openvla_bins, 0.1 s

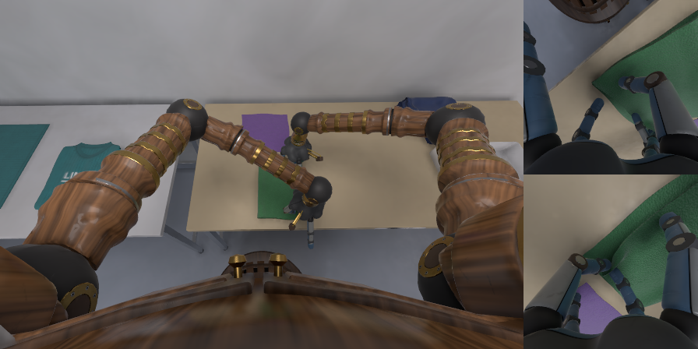R 151 -50 1014, 1 48 88, -99 13 -6, 3, tips 0 -13 175, 115 -2 177, 0 10 173, -116 0 177. L 168 150 889, 0 37 93, -99 15 -6, 47, tips 0 33 179, 146 0 158, 0 -33 179, -147 -1 156. Base. Camera 1705, 0 -47 -89

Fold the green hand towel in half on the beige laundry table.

129 128 128 128 128 128 0 128 125 129 132 128 126 128 132 130 122 128 125 122 126 124 128 128 128 65 128 128 128 128 128 128 128 128 128 128 128 128 128 128 128
